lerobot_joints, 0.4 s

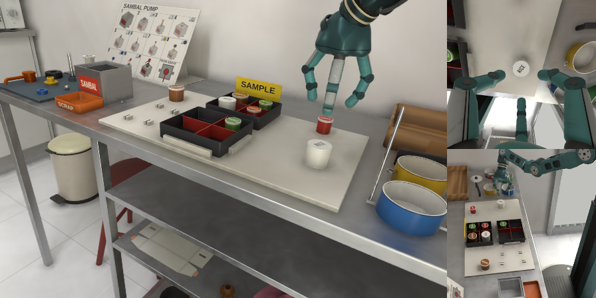R joints 50 47 48 40 -111 69, 469 -346 1005, 7 0 -100, -35 -94 -3, 65, tips 0 -41 152, 36 21 152, -35 20 152. Torso joints 812. Base. Camera -123 -452 1173, 77 44 -46, 53 -85 6
{"j1.pos": 49.8, "j2.pos": 47.5, "j3.pos": 48.4, "j4.pos": 40.1, "j5.pos": -110.7, "j6.pos": 69.1, "grip.pos": 44, "thumb_x.pos": 0.0, "thumb_y.pos": -40.8, "thumb_z.pos": 152.0, "index_x.pos": 35.5, "index_y.pos": 20.5, "index_z.pos": 152.0, "middle_x.pos": -35.4, "middle_y.pos": 20.4, "middle_z.pos": 152.1, "t1.pos": 812.0, "forward.pos": 0.0, "left.pos": 0.0, "turn_left.pos": 0.0}

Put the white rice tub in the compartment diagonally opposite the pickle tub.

{"j1.pos": 49.7, "j2.pos": 47.4, "j3.pos": 49.0, "j4.pos": 40.1, "j5.pos": -111.1, "j6.pos": 69.4, "grip.pos": 44, "thumb_x.pos": 0.0, "thumb_y.pos": -40.9, "thumb_z.pos": 152.0, "index_x.pos": 35.4, "index_y.pos": 21.0, "index_z.pos": 151.9, "middle_x.pos": -35.5, "middle_y.pos": 20.4, "middle_z.pos": 152.1, "t1.pos": 796.4, "forward.pos": 0.0, "left.pos": 0.0, "turn_left.pos": 0.0}
